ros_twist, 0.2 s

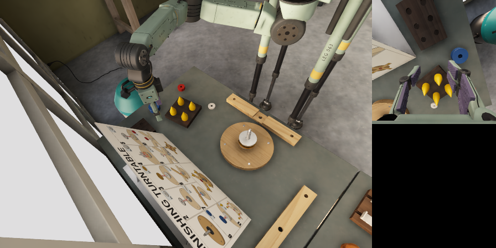R 755 -159 87, -1 0 -100, -46 -89 0, 62. Base. Camera 914 292 661, -27 -47 -84, -73 67 -14

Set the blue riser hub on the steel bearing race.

twist: {linear: {x: -0.046, y: -0.206, z: -0.062}, angular: {x: 0.00, y: 0.00, z: 0.00}}
gripper: {position: 0.062}
cmd_vel: {linear: {x: 0.000, y: 0.000}, angular: {z: 0.00}}
